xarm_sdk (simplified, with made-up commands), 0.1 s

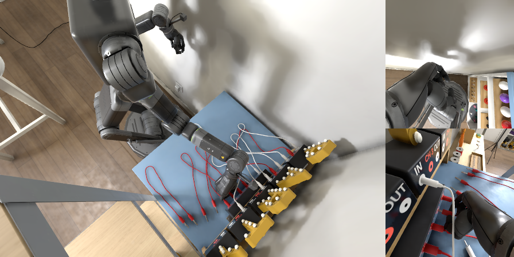R 276 -640 15, 30 -31 -90, -92 -36 -19, 1, tips 17 35 106, 18 58 107, 7 45 63, -10 43 56, -22 41 51. L 260 115 110, 3 -64 -77, -54 -66 53, 8, tips 18 -31 106, 18 -63 108, 7 -44 74, -10 -41 66, -21 -39 60. Base. Camera 77 -608 940, 13 33 -94, 96 -30 3
right.set_servo_cartesian([276.2, -639.6, 15.1, -168.2, -23.0, -73.4])
right.set_gripper_position(10)
right.move_thumb(17.1, 34.9, 106.1)
right.move_index(18.5, 57.5, 107.2)
right.move_middle(6.7, 44.7, 62.8)
right.move_ring(-10.1, 43.3, 55.8)
right.move_little(-21.8, 41.4, 50.9)
left.set_servo_cartesian([260.4, 114.6, 110.0, 145.7, -21.3, -25.4])
left.set_gripper_position(68)
left.move_thumb(17.5, -30.7, 106.3)
left.move_index(18.2, -63.0, 108.2)
left.move_middle(6.5, -43.7, 73.7)
left.move_ring(-9.8, -40.6, 65.9)
left.move_little(-21.3, -38.8, 59.5)
base.move(0.0, 0.0, 0.0)

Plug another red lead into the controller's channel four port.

right.set_servo_cartesian([276.2, -639.6, 15.4, -168.2, -22.9, -73.5])
right.set_gripper_position(0)
right.move_thumb(18.9, 46.8, 100.0)
right.move_index(20.4, 45.9, 100.8)
right.move_middle(6.7, 44.7, 62.7)
right.move_ring(-10.3, 43.6, 55.5)
right.move_little(-21.0, 40.6, 51.7)
left.set_servo_cartesian([260.6, 114.3, 109.9, 145.7, -21.3, -25.4])
left.set_gripper_position(69)
left.move_thumb(18.0, -30.7, 106.1)
left.move_index(18.2, -63.7, 108.2)
left.move_middle(6.5, -43.0, 73.7)
left.move_ring(-9.9, -40.3, 65.2)
left.move_little(-21.1, -38.8, 59.7)
base.move(-0.1, 0.2, 0.0)
